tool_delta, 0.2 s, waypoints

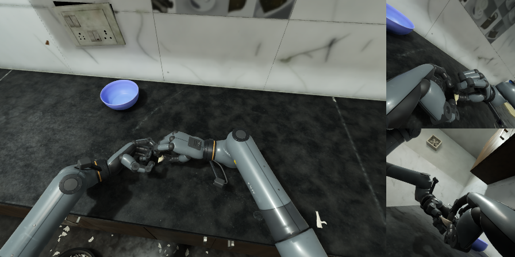R -106 516 290, -81 58 6, -57 -81 14, 0, tips 17 33 107, 25 55 109, 6 44 68, -13 42 60. L -116 517 279, 97 22 -11, -8 -13 -99, 15, tips 17 -24 108, 26 -68 109, 6 -44 75, -13 -40 67. Camera 584, -1 80 60, 100 1 0

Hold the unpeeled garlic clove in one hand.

R500500500500500500499t501502500i500497498m500500500r500500500 L501500503500500498501t500500500i500500500m500500500r500500500
